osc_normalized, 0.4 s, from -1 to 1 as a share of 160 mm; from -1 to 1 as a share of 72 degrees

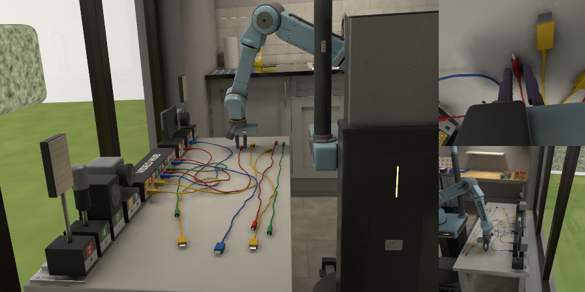R 255 482 19, 21 1 -98, -1 -100 -1, 18. Base. Camera -1399 292 469, 95 16 -26, 14 -99 -6

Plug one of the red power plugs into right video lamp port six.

[0.000, 0.001, -0.033, 0.000, 0.000, 0.000, 0.51, 0.000, 0.000, 0.000]
